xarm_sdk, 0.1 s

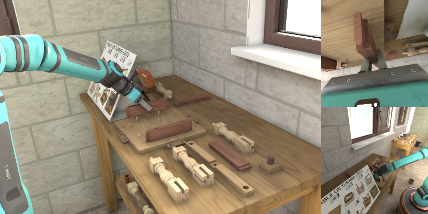R 554 436 64, 63 12 -77, -18 98 0, 16. Base. Camera 333 -767 570, 21 90 -39, 97 -25 -7
arm.set_servo_cartesian([553.8, 436.0, 64.2, -179.9, 39.7, -169.3])
arm.set_gripper_position(124)
base.move(0.0, 0.0, 0.0)

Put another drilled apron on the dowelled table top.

arm.set_servo_cartesian([553.2, 436.0, 54.0, -180.5, 40.1, -169.7])
arm.set_gripper_position(54)
base.move(0.0, 0.1, 0.0)
